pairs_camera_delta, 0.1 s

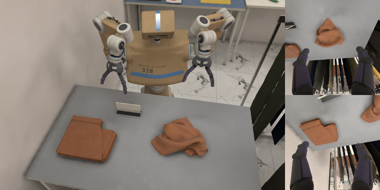R -151 -43 1160, -12 84 53, 86 35 -36, 126, tips 0 -74 146, 0 74 147. L 289 -68 1158, -3 83 55, 96 17 -21, 126, tips 0 75 146, 0 -74 147. Base. Camera 1177, -4 -67 -74

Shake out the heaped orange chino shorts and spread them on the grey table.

R: position x=+0 y=-1 z=+0 rotation rx=-0.1 ry=+0.0 rz=+0.0 | L: position x=+1 y=+2 z=+1 rotation rx=-0.1 ry=+0.7 rz=+0.3 thumb thumb_x=+0 thumb_y=-6 thumb_z=+0 index index_x=+0 index_y=+6 index_z=+0 | base forward=+0 left=+0 turn_left=+0.0
